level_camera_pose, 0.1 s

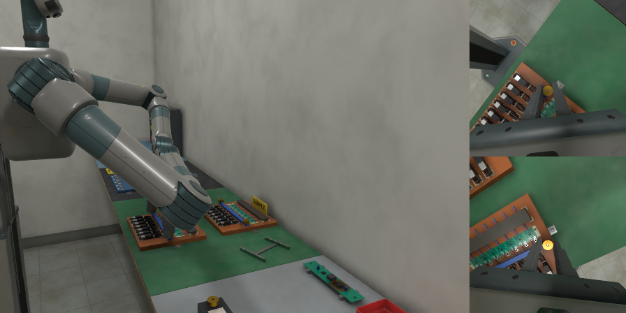R -213 521 1135, 0 100 0, -20 0 -98, 30. L -321 519 1357, -20 98 7, 32 0 95, 23. Base. Camera 565, 0 22 98, 100 -1 0
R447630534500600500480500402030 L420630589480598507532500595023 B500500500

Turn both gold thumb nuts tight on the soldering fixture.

R447630534500600500480500402043 L420630589480598507533500594044
